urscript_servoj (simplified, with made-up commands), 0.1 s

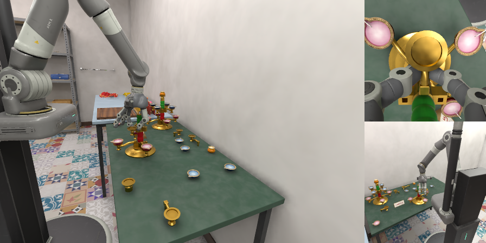R joints 12 22 35 126 -30 49 -133, 435 135 163, -8 -1 -100, -90 43 6, 6, tips 0 -17 175, 30 94 176, 0 13 178, -30 94 176. Torso joints 734. Base. Camera 493 -761 455, 20 94 -28, 98 -19 5
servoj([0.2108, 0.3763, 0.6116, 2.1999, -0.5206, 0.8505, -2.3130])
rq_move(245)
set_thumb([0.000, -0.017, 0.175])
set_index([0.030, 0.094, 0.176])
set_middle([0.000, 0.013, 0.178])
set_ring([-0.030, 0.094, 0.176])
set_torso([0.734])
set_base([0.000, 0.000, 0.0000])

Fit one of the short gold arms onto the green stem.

servoj([0.2074, 0.3752, 0.6100, 2.2016, -0.5239, 0.8473, -2.3078])
rq_move(239)
set_thumb([0.000, -0.019, 0.175])
set_index([0.030, 0.094, 0.177])
set_middle([0.000, 0.016, 0.178])
